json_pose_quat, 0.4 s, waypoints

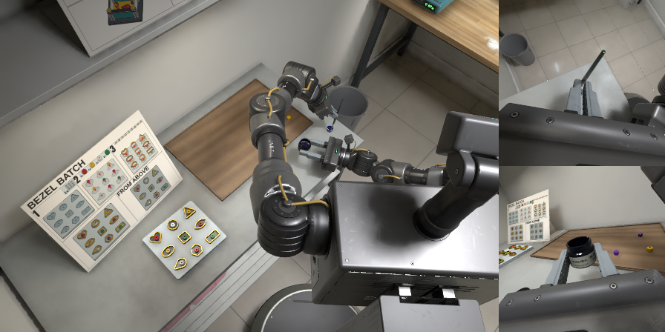R 540 139 89, 26 97 0, 97 -26 0, 42. L 681 30 101, 11 -63 -77, -99 -17 0, 5. Base. Camera -264 350 1267, 52 -2 -86, 4 -100 4
{"right": {"position": [0.540, 0.139, 0.089], "rotation": [0.430, -0.561, -0.430, -0.562], "gripper": 0.042}, "left": {"position": [0.681, 0.030, 0.101], "rotation": [0.221, 0.720, -0.604, 0.261], "gripper": 0.005}, "base": [0.000, 0.000, 0.000]}

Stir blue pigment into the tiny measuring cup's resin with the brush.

{"right": {"position": [0.539, 0.139, 0.088], "gripper": 0.033}, "left": {"position": [0.677, 0.032, 0.100], "gripper": 0.000}}
